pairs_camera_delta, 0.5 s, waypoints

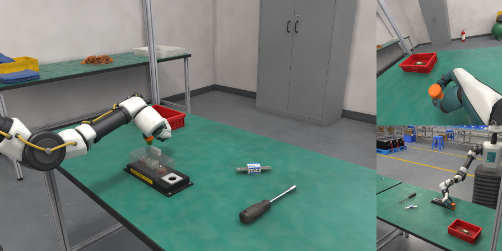R -141 32 1180, -49 43 76, 73 -26 63, 20, tips 15 29 124, 23 61 126, 6 66 125, -9 41 57, -22 41 52. Base. Camera 513, -4 -94 -35

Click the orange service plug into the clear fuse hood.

position x=+23 y=-52 z=-89 rotation rx=+0.0 ry=-0.1 rz=+0.0 grip=-15 thumb thumb_x=+4 thumb_y=+34 thumb_z=-14 index index_x=-2 index_y=-17 index_z=-7 middle middle_x=-1 middle_y=-15 middle_z=-6 ring ring_x=-1 ring_y=+1 ring_z=-1 little little_x=+0 little_y=+0 little_z=+0 | base forward=+0 left=+0 turn_left=+0.0
